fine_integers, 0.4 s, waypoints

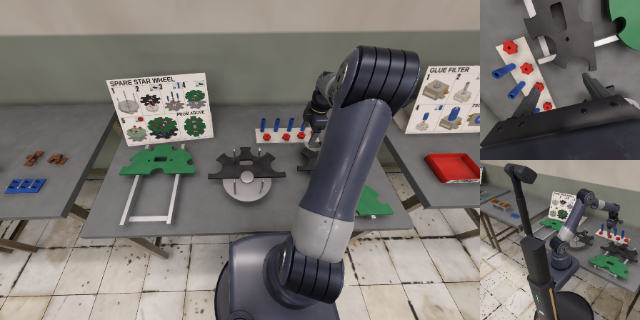R 551 -163 152, 0 1 -100, -100 3 0, 87. Base. Head -3 54. Camera 14 149 735, 58 -3 -81, -5 -100 0
55074,-16301,15230,-21916,22476,92,8711,0,0,0,-516,9508

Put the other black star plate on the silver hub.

55881,-27987,8999,-21924,22501,8,8711,0,-2,0,-521,9505
